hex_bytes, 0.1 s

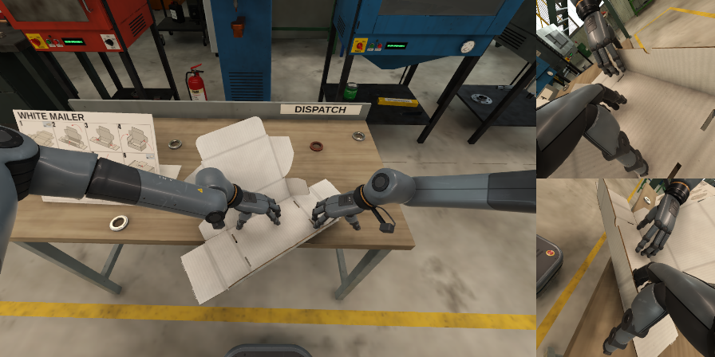R 205 629 348, 15 99 4, -97 14 22, 96, tips 17 -13 122, 29 106 123, 6 107 124, -18 107 121. L -31 642 361, 2 100 0, -98 2 -21, 96, tips 17 13 122, 29 -106 123, 6 -107 124, -18 -106 121. Base. Head 0 50. Camera 1464, 0 77 64, 100 0 0

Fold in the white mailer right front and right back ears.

83F7EC7FC8008008000008008008008008008008008008008008008007DC8038097FF801855000800800800800800800800800800800800800800800800800800
